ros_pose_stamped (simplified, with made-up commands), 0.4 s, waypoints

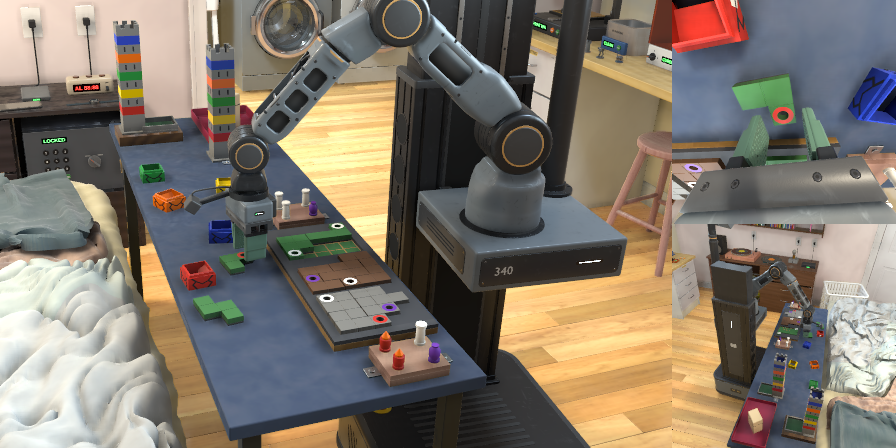R 1 -470 28, 0 0 -100, -98 -22 0, 44. Base. Camera 1347 -699 707, -87 25 -42, 27 96 3
pose: {position: {x: 0.0013, y: -0.4702, z: 0.0279}, orientation: {x: 0.781, y: -0.625, z: 0.000, w: 0.002}}
gripper: {position: 0.0435}
base: {forward: 0.0000, left: 0.0000, turn_left: 0.000}

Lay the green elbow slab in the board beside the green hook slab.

pose: {position: {x: 0.0011, y: -0.4708, z: 0.0200}, orientation: {x: 0.780, y: -0.626, z: 0.000, w: 0.003}}
gripper: {position: 0.0155}
